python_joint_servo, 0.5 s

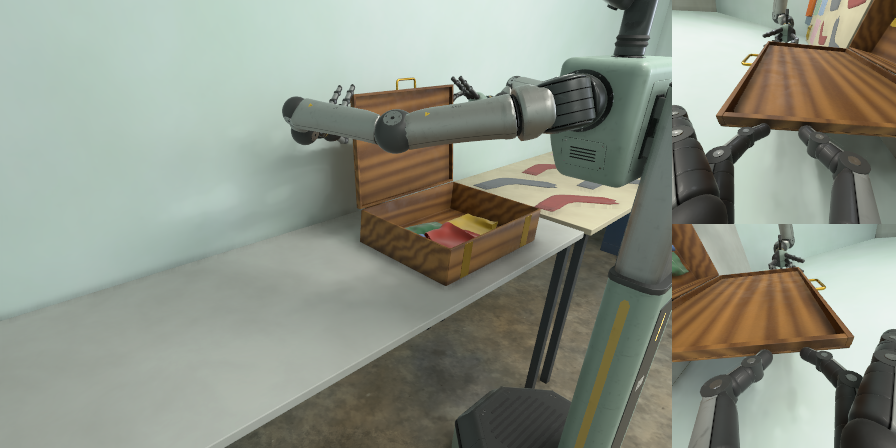R joints 71 40 -43 35 -85 51 18, 703 -265 403, 28 96 -4, 15 -1 99, 31, tips 0 -22 144, 23 102 129, 0 26 147, -23 103 129. L joints 69 41 -40 37 -85 48 19, 702 272 406, 29 -95 -5, -15 1 -99, 32, tips 0 26 145, 23 -102 129, 0 -24 146, -23 -102 129. Torso joints 804. Base. Camera -361 1212 684, 70 -59 -41, -64 -77 2
right.servo_j([1.234, 0.695, -0.759, 0.605, -1.492, 0.897, 0.308])
right.gripper.move(0.031)
right.move_thumb(0.000, -0.022, 0.144)
right.move_index(0.023, 0.102, 0.129)
right.move_middle(0.000, 0.026, 0.147)
right.move_ring(-0.023, 0.103, 0.129)
left.servo_j([1.204, 0.719, -0.690, 0.651, -1.489, 0.842, 0.329])
left.gripper.move(0.032)
left.move_thumb(0.000, 0.026, 0.145)
left.move_index(0.023, -0.102, 0.129)
left.move_middle(0.000, -0.024, 0.146)
left.move_ring(-0.023, -0.102, 0.129)
torso.move(0.804)
base.move(0.000, 0.000, 0.000)

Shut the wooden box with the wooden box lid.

right.servo_j([0.892, 0.776, -0.330, 1.037, -1.457, 0.762, 0.316])
right.gripper.move(0.039)
right.move_thumb(0.000, -0.030, 0.146)
right.move_index(0.023, 0.103, 0.129)
right.move_middle(0.000, 0.027, 0.148)
left.servo_j([0.885, 0.775, -0.321, 1.042, -1.459, 0.753, 0.328])
left.gripper.move(0.038)
left.move_thumb(0.000, 0.029, 0.147)
left.move_index(0.023, -0.103, 0.129)
left.move_middle(0.000, -0.026, 0.148)
base.move(0.000, 0.000, 0.001)
